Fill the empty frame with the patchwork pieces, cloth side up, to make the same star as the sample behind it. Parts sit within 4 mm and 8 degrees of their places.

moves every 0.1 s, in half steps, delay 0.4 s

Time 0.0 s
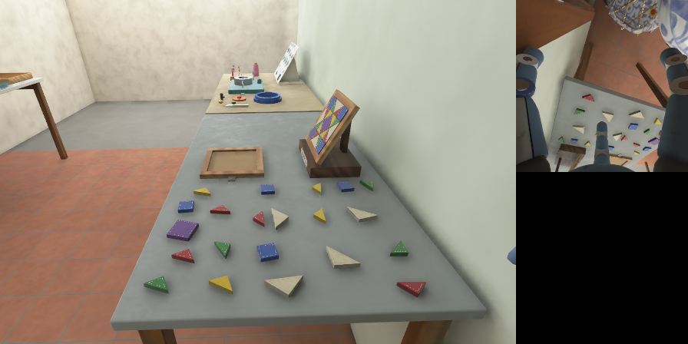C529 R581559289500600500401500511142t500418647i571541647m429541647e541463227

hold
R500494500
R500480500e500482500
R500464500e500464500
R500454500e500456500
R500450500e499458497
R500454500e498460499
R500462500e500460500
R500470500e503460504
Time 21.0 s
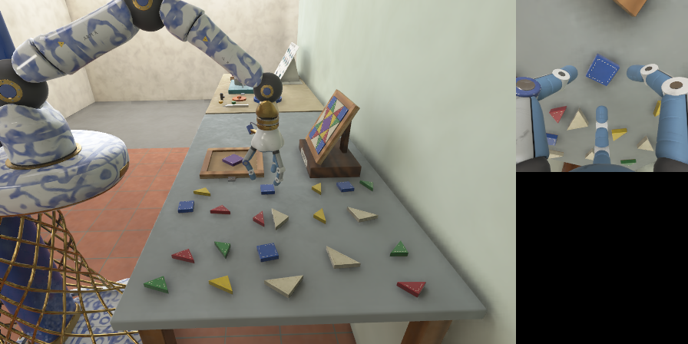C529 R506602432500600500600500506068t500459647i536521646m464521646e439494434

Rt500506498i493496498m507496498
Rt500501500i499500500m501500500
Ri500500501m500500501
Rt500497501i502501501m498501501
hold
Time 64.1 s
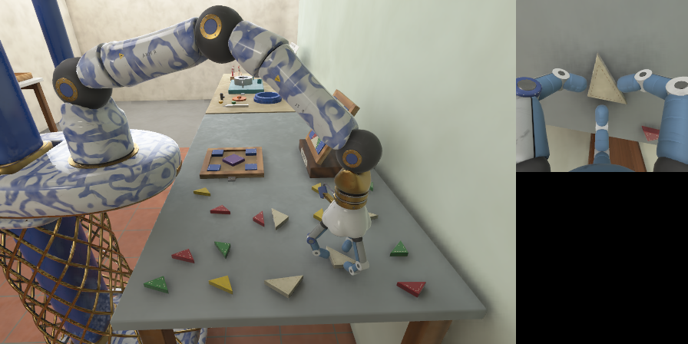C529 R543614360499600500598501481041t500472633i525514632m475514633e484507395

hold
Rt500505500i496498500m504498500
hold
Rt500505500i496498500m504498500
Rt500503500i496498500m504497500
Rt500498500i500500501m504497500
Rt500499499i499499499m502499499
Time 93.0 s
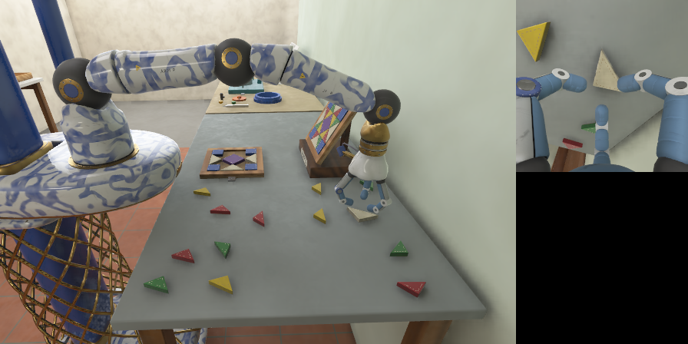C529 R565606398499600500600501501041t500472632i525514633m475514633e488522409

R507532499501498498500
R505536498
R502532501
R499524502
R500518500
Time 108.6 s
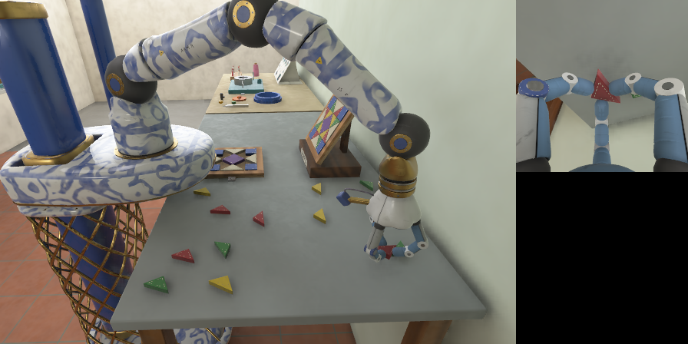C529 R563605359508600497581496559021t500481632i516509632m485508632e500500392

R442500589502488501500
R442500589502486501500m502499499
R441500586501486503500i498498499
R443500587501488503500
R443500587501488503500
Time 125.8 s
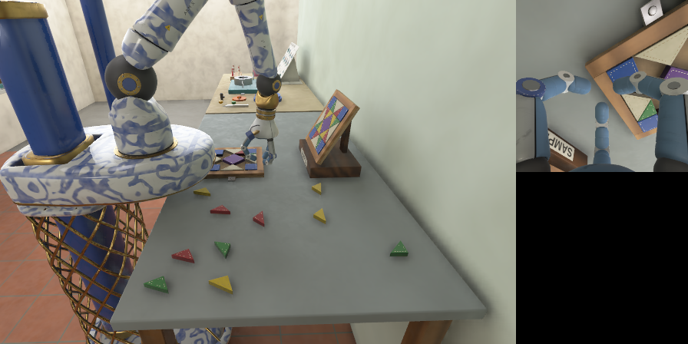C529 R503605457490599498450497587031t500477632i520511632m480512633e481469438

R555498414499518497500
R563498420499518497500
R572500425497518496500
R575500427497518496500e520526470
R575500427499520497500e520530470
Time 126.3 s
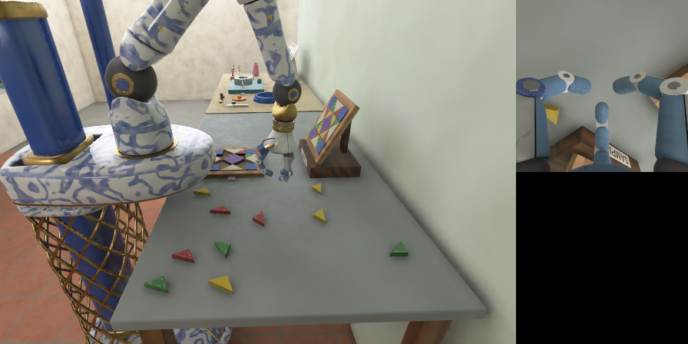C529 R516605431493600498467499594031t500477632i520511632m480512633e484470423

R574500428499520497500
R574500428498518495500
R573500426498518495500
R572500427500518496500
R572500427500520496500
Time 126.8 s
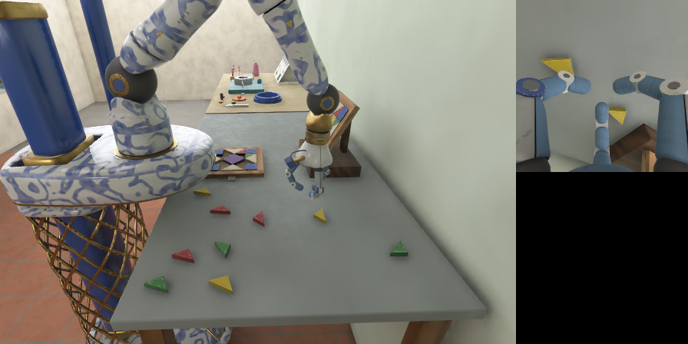C529 R536605410494600499484500599031t500477632i520511632m480512633e490476411

R573498426499520497500
R572498425499518497500
R572500425500518496500
R570500424498520495500
R562500433498520495500
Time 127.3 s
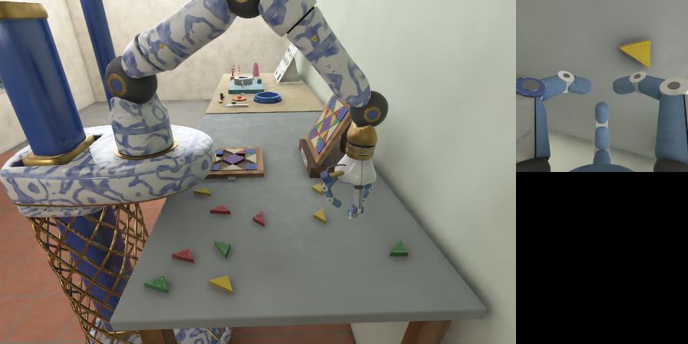C529 R556605390496600499503501600031t500477632i520511632m480512633e496488401

R550502447500518496500
R535504464500514496500
R520508479499508497500
R509504491499504497500
hold
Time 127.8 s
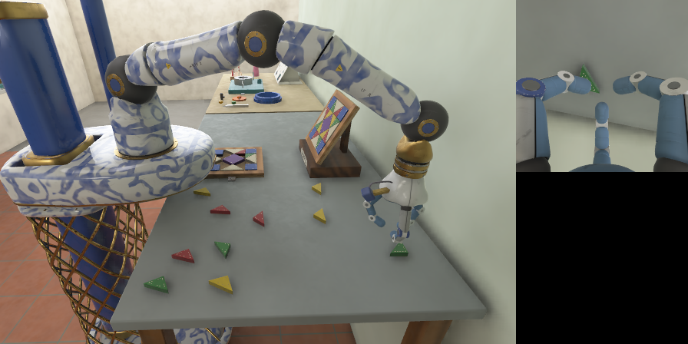C529 R575605371498600500521500598031t500477632i520511632m480512633e503509393

hold
hold
R500516500
R500532500
R503536499
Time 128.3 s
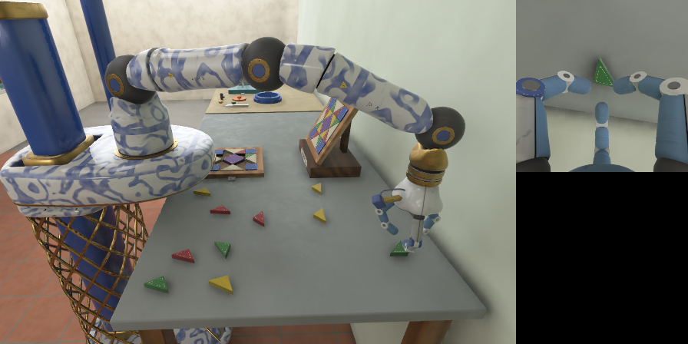C529 R579606367500600500526500596031t500477632i520511632m480512633e505520391

R502532501
R500524500
R500516500
hold
R500502500
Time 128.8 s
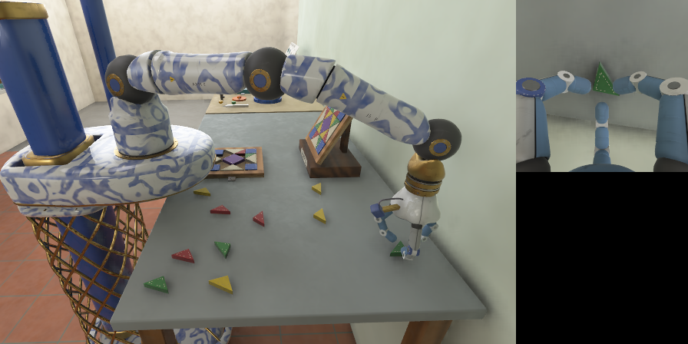C529 R579612367500600500526500596031t500477632i520511632m480512633e505524391

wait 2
Rt500503500i498499500m502499500
Rt500505500i496498500m504498500
Rt500505500m504498500
Rt500504500i496498500m504498500
Rt500503500i496498500m504498500
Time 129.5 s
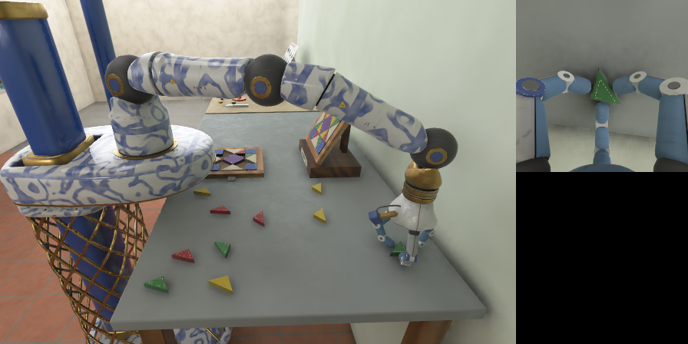C529 R579615367500600500526500596031t500477632i520511632m480512633e505527391

Rt500498500i501500500m502499500
Rt500500499i498498498m502499498
Rt500501498i497498497m503498497
R500498500t500503499i496498498m503498498
R500494500
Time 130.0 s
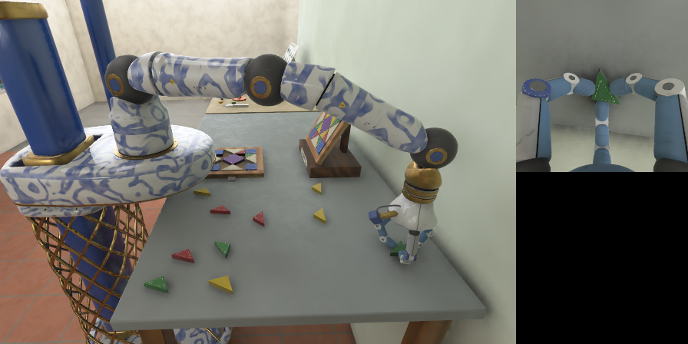C529 R579615367500600500526500596021t500482633i516510633m484509633e505527391

R499486502500502500500
R487476511500510500500
R475468525500516500500
R459462544500522500500
R445464557500526500500
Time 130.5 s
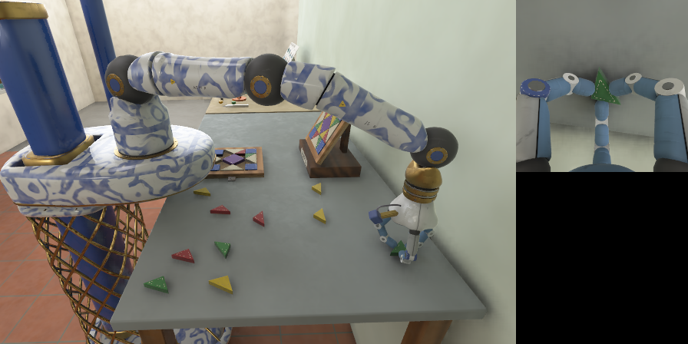C529 R579615367500600500526500596020t500482632i516509632m484509632e505527391

R433474566501526503500
R425484573501526503500
R423492577501526503500
R423498577502526501500
R425500578502526501500
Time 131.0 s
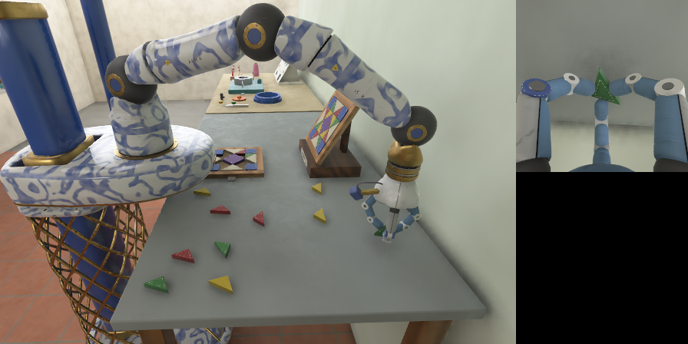C529 R570607376501600500542500591020t500482633i516509632m484508632e502503395

R425500578501528503500m503500499
R424500575501526503500
R423500577501526503500
R423500577501526503500
R426500576502526501500
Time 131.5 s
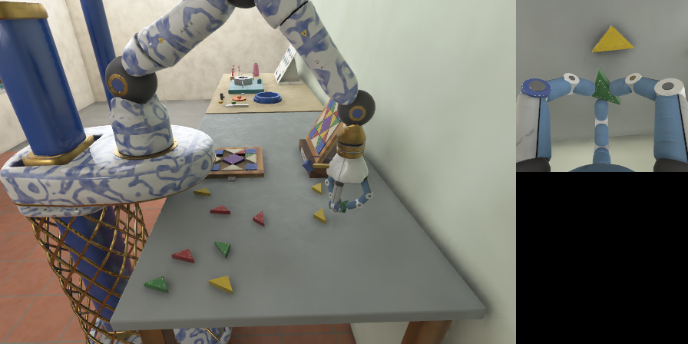C529 R550605396501600500563499578020t500482633i516509632m484508632e494483407

R427500574502526501500
R427500574499526502500
R430500581499526502500
R433500584502526501500
R435498585502526501500
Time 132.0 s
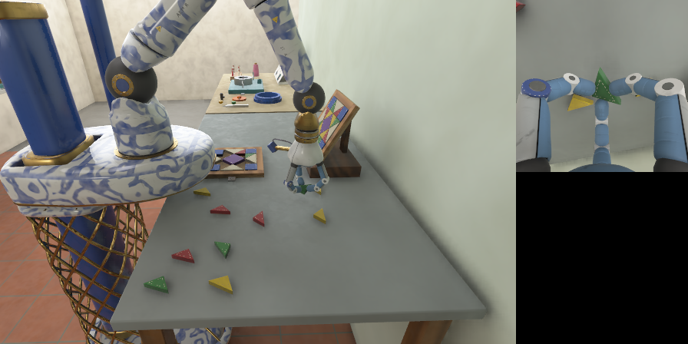C529 R528605417501600500581499559020t500482633i516509632m484509633e486472421

R436498586502526501500
R438500587502526501500
R436500586502526501500
R436500586502526501500
R436500586502526501500
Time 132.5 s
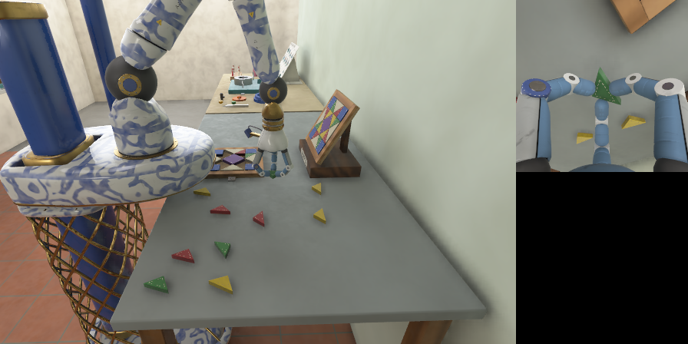C529 R509605439501600500593500537020t500482633i516509632m484509633e478466437

R437500584500526500500
R436500586500526500500t500502498i497498499m504500498e437502568
R435500588502526501500e435506563
R437502584502526501500
R446506573502526501500
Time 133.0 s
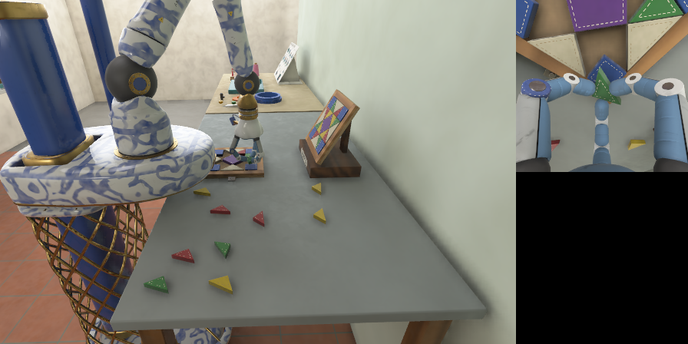C529 R491605463501600500599499512020t500482633i516509632m484509633e466465455

R455512560502524501500
R470514539502518501500
R483510523502512501500
R493504510
R498502504
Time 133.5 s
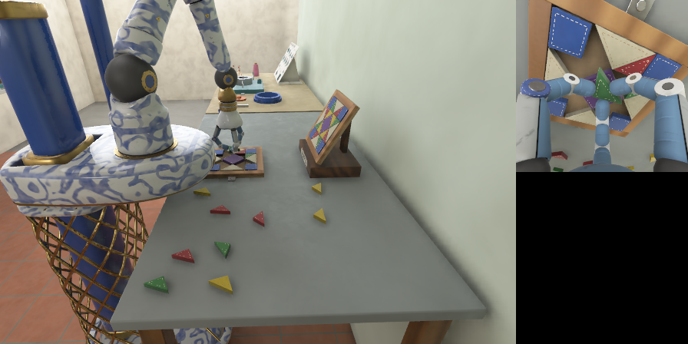C529 R473606485501600500599499487020t500483632i516509633m485509632e448467472

R500500500
hold
hold
hold
R501500498494502506500
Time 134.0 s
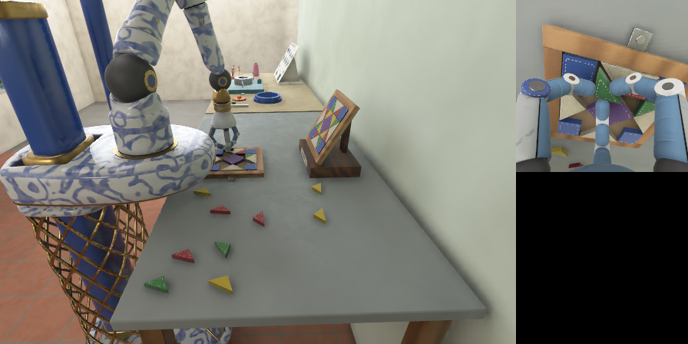C529 R469608491500600500597500477020t500483632i516509633m485509632e445469476

R501502498489504512500
R500504500488506514500
R500504500489506512500
R500506500494502508500
R500510500498500504500
R500510500
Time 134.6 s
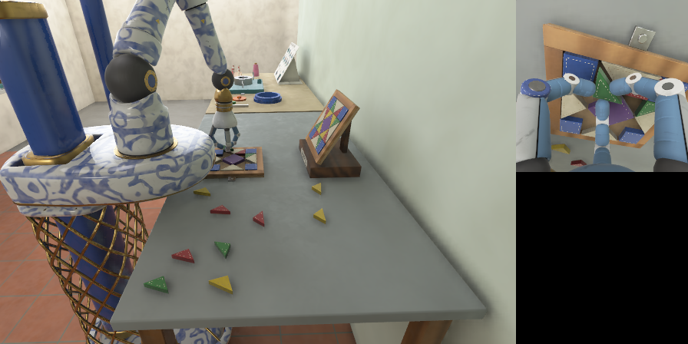C529 R469608491496600496597503475020t500483632i516509633m485509632e444471478

R500506500
Rt500501499i496498497
R500502500
hold
hold
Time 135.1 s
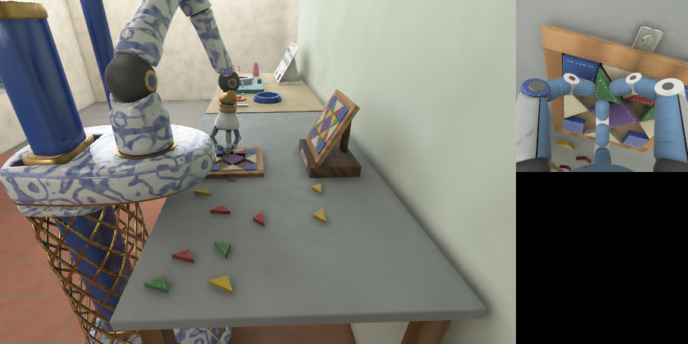C529 R468610491489599491596508473020t500483632i516509633m485509632e445474481

Rt500501500i497499499m503500499
Rt500501500i499500500m501500500
Rt500499500i501500500m499500500
Rt500498500i501501500m499501500
Rt500497500i502501500m498501500
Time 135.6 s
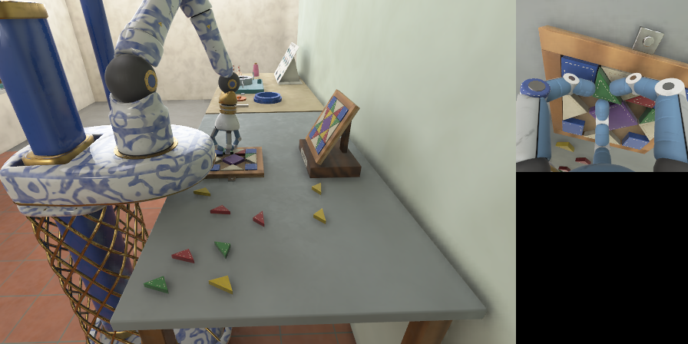C529 R469611491489599491596508473020t500482632i516509632m485509632e446475481

Rt500496500i504502500m496503500
Rt500496500i503502500m496502500
Ri502501500
hold
hold
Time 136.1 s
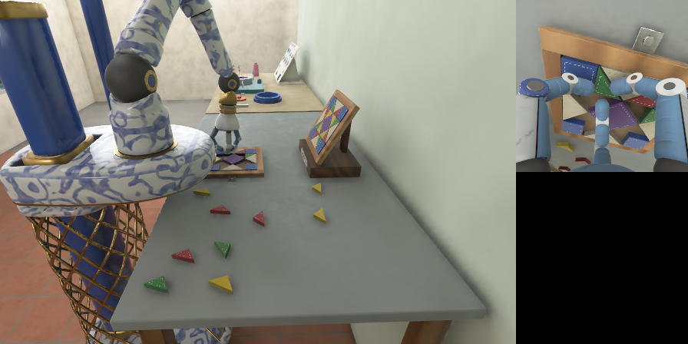C529 R468611491489599491596508473023t500481632i517510632m484510633e446475481

R498498499
R498490499
R501482498
R509476487501504498500
R519474472501508498500
R533480454502510496500
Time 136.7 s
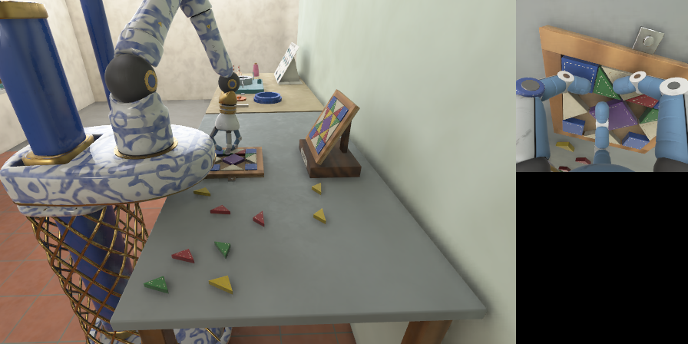C529 R468611491489599491596508473030t500477632i520512632m480512633e446475481

R543490439500510496500
R551496430500510496500
R556500421500512496500
R556500416502512496500
R557498417503512495500
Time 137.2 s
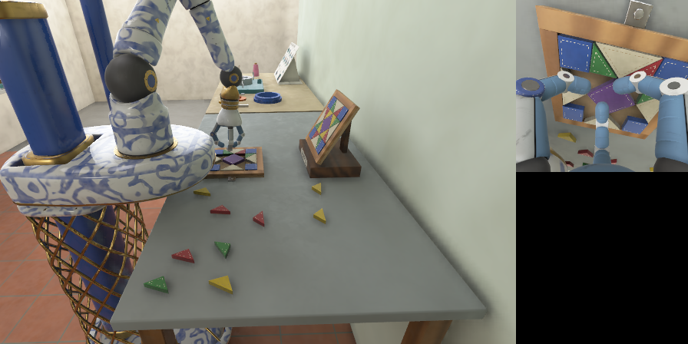C529 R473605485490599493595507468031t500477632i520512632m480512633e447470476

R556500416500510496500
R553500417500510496500
R553500417500512496500
R554500415502512496500
R554500415502510496500e541506452
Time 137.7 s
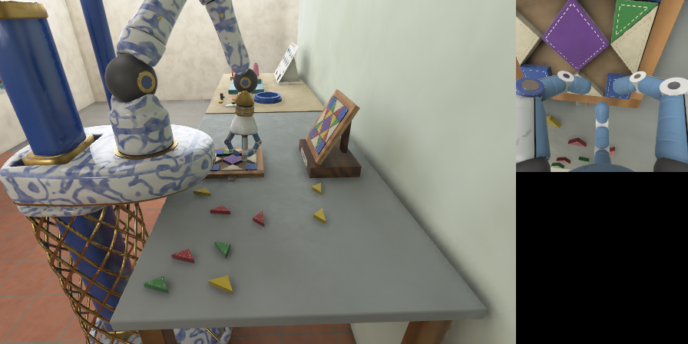C529 R488605464494600496591504458031t500477632i520512632m480512633e461467464

R553500417501510494500e535506455
R545498429501512494500
R537500443502512496500
R526504459502508496500
R514508478501506498500
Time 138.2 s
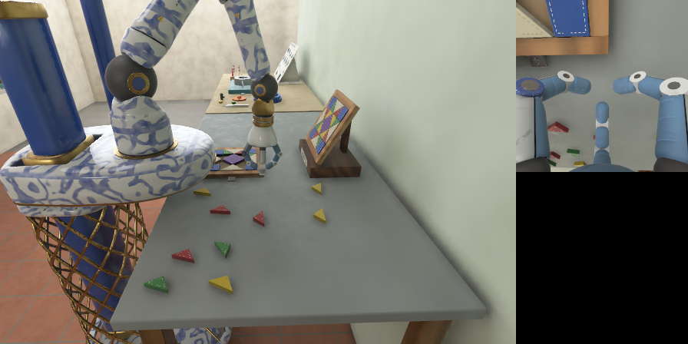C529 R503605441496600498586502449031t500477632i520512632m480512633e474468451

R505506491
hold
hold
R500498500
hold
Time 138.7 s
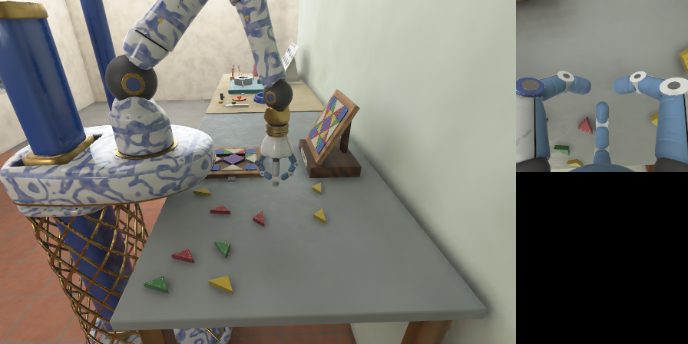C529 R512606427500600500581501441031t500477632i520512632m480512633e481470441

hold
B497499500
B489494500
B477489500
B467484499
B459480499
B455477500
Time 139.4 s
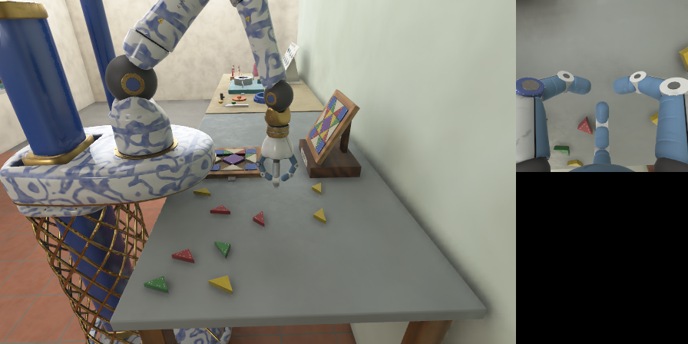C529 R512606427500600500581500441031t500477632i520512632m480512633e480470441

B453476500
B455478499
B460480499
B468484500
B478489500
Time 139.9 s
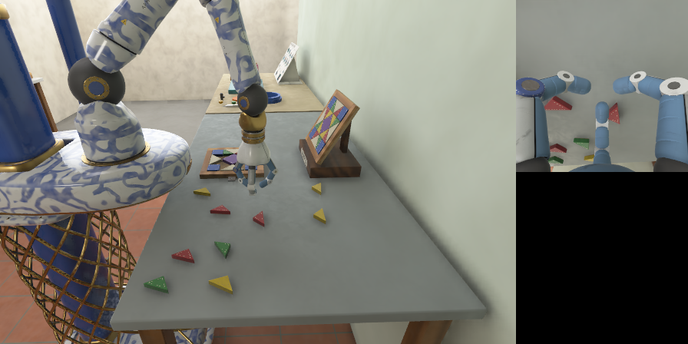C529 R494606417500600500581500441031t500477632i520512632m480512633e462470431

B490495500
hold
hold
hold
hold
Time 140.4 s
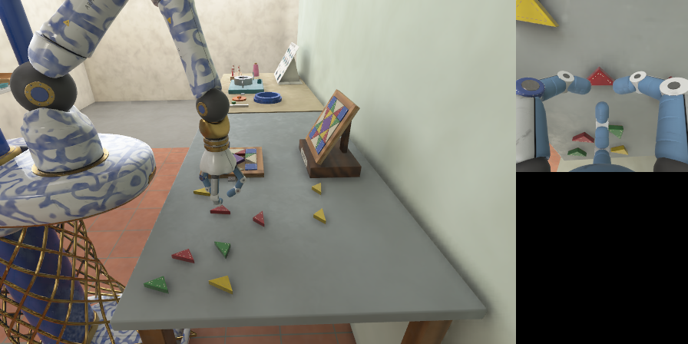C529 R474606407500600500581500441031t500477632i520512632m480512633e442470421

R498516499
R498534499
R500536500500498500500
R500532500
R498524499
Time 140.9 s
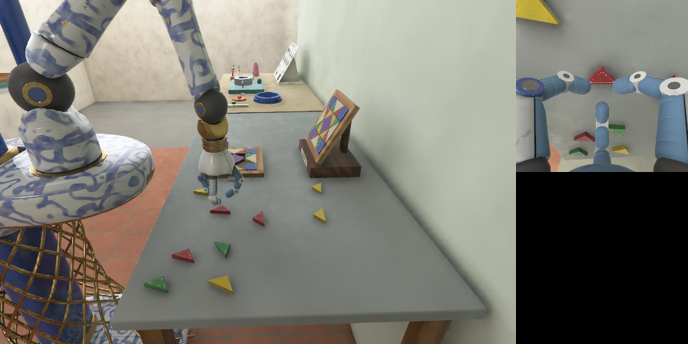C529 R474606407500600500581500441031t500477632i520512632m480512633e442470421

R498516499
R500508500
hold
hold
Rt500504501i498499500m503498500
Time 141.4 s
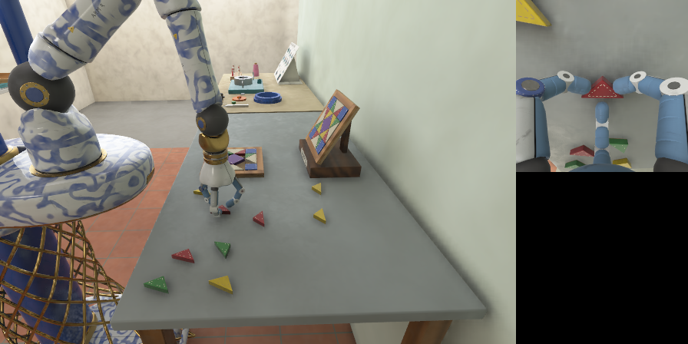C529 R473615407499600500581500442031t500477632i520512632m480512633e448475418

Rt500506501i496498500m504497500
Rt500505500m504497500
Rt500504500i496498500m505497500
Rt500499500i500499500m501500500
Rt500501498i497498498m503498497
hold
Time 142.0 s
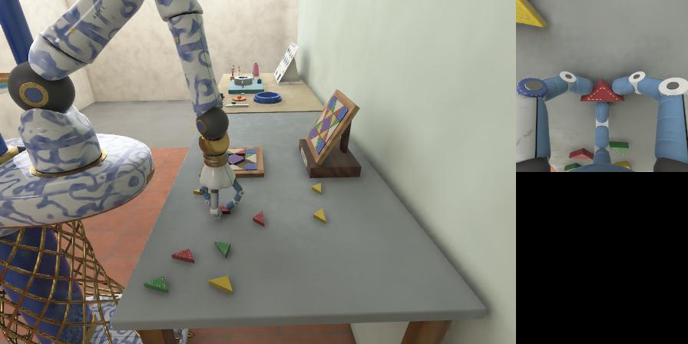C529 R473616407500600500581500442026t500480633i519511632m482510633e449476418

R500494500t500503499i496498498m504498498
R499486502500502500500
R496476516500508500500
R496468534500514500500
R493464555500518500500m503498498
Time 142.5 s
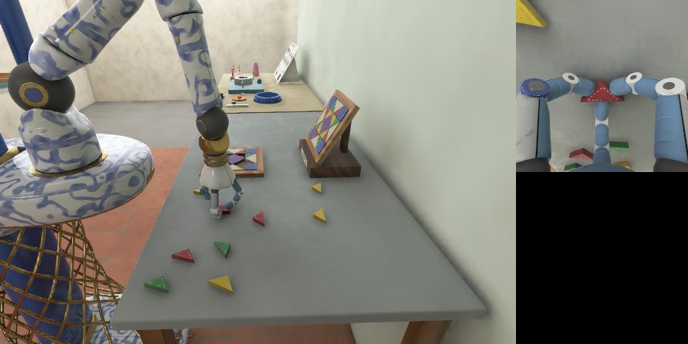C529 R473616407500600500581500442021t500482632i517509632m484509632e449476418

R490466574500520500500
R489474589500520500500
R489484598500520500500
R488494600500520500500
R487498602500520500500
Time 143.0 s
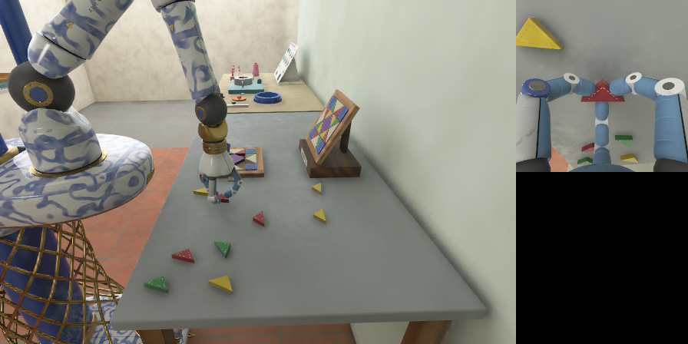C529 R472609414500600500575500434021t500482633i517509632m484509633e442471425

R487500602500522500500
R487500602500522500500
R487500602501520498500e452522561
R488500600503520499500e453524554
R486500599502522501500
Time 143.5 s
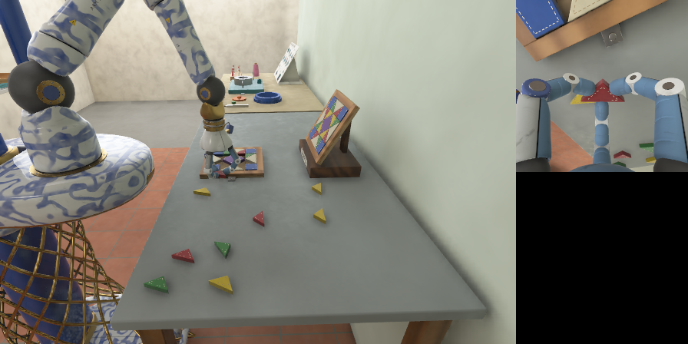C529 R469605440500600500561500421021t500482633i517509632m484509633e429471444

R487502597500522500500
R489508585501520498500
R490514570503520499500
R495514547503516499500
R497510528502510501500
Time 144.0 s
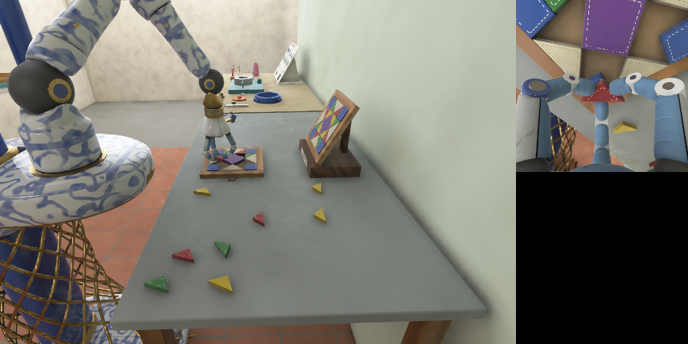C529 R465605468500600500544500410021t500482633i517509632m484509633e415478461

R498504512
hold
R501500498501500498500
hold
R500500500
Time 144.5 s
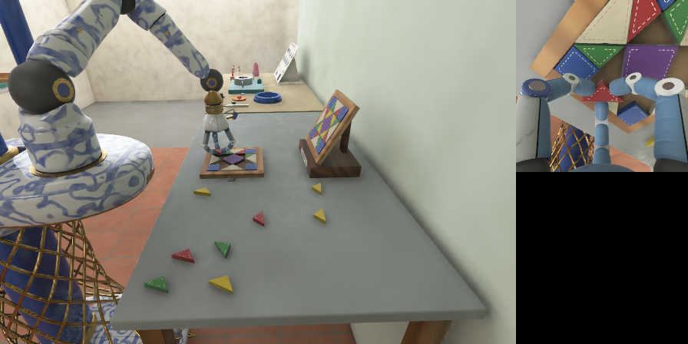C529 R463608485500600500529500404021t500482633i517509632m484509633e410486469

hold
R500504500502500501500
R502510501502502501500
R502512501502502501500
R500512500
R498510499
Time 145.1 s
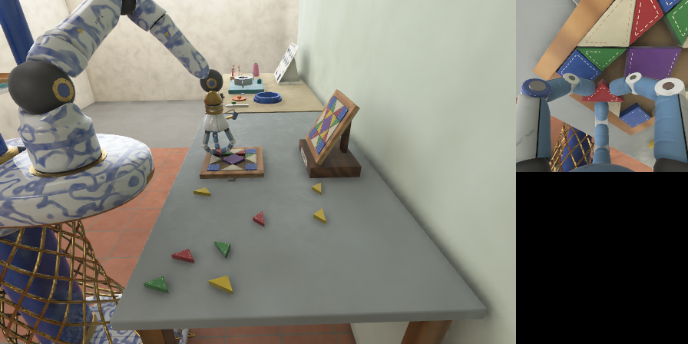C529 R463608485500600500528500404021t500482633i517509632m484509633e410486469

R498506499
hold
hold
R500500500t500502499i497499499m502498499
Rt500501500i499500500m501499500
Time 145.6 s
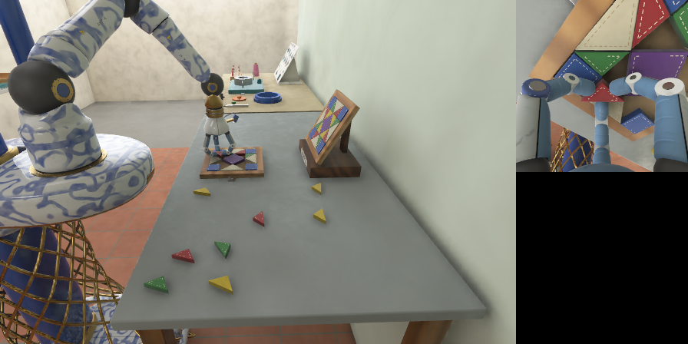C529 R463611485500600501527501404021t500482633i517509632m484509633e412487469

Rt500499500i501500500m499500500
Rt500498500i501501500m499501500
Rt500498500i502501500m498501500
Rt500497500i502501500m498501500
Rt500496500i503502500m497502500
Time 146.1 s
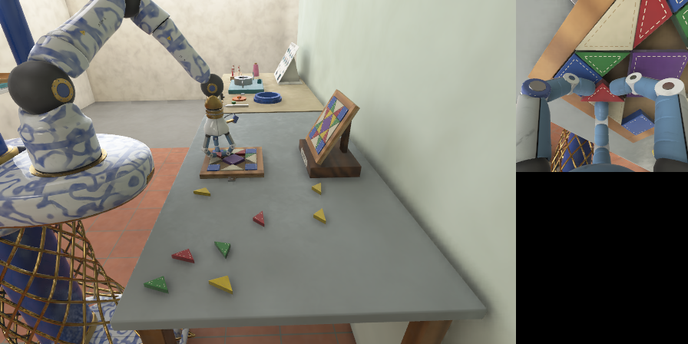C529 R462612485500600501527501404021t500482633i517509633m484509633e412487469

Ri502501500
hold
hold
R500498500
R500490500
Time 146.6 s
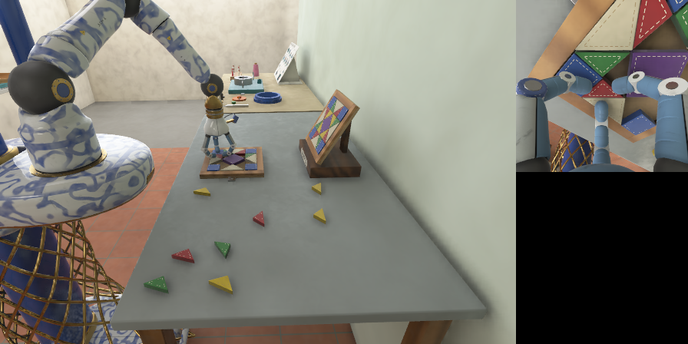C529 R462612485500600501527501404029t500477633i520511633m481510633e412487469

R500482496
R499476481500496500500
R498474465500494500500
R499478443499492502500
R497486424499492502500
R497494408500492500500e521468464
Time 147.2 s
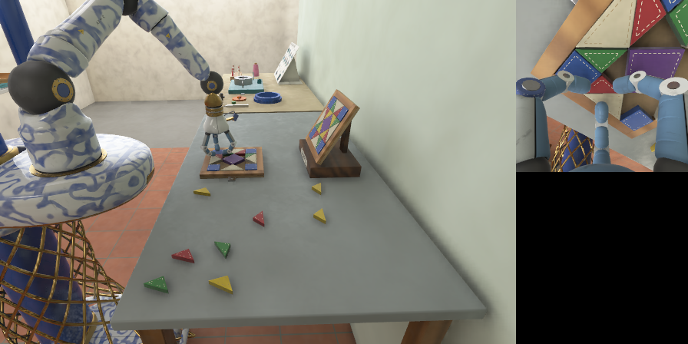C529 R462609485500600501528501404031t500476633i520511633m480511633e411486468

R498498397498492499500e526470459
R497498394498490499500e535472451
R497500394497490501500
R498500393497492501500
R498500393499492502500
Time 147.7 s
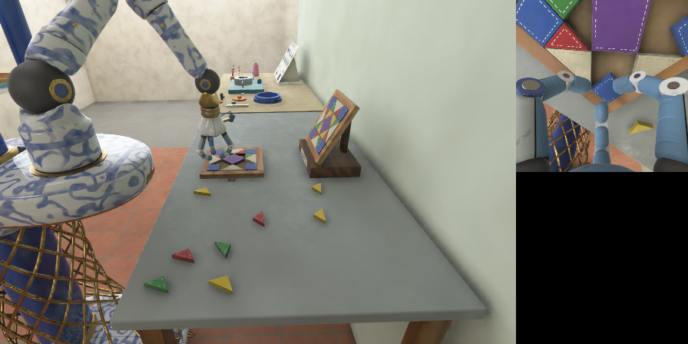C529 R462605465500600502535502406031t500476633i520511633m480511633e414477460

R499500395500492500500
R499500395498492499500
R500500394497490501500
R500500394499490502500
R500500394500492500500
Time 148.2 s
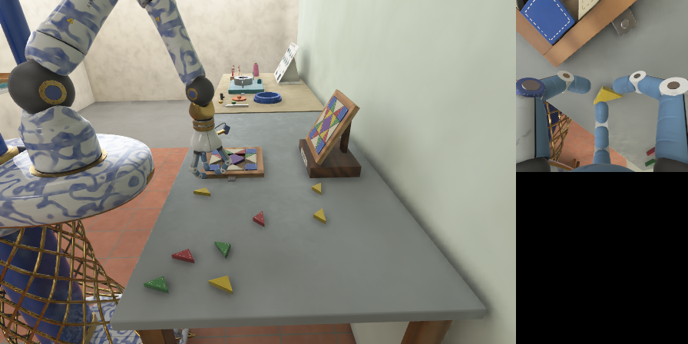C529 R462605436500600502543502410031t500476633i520511633m480511633e426469444

R500500394498492499500
R497500394497490501500e522500437
R490500395497490501500e518502437
R484500394498492499500
R478500396498492499500
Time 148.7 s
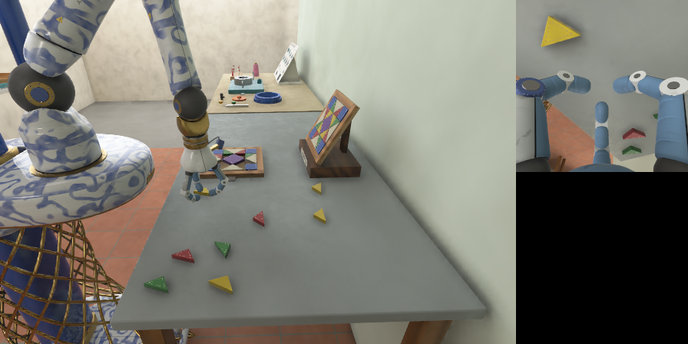C529 R462605406500600502551501414031t500476633i520511633m480511633e437466422

R473500397499490502500
R472500399499490502500
R472500399498492499500
R471500401498492499500
R473500413497492501500
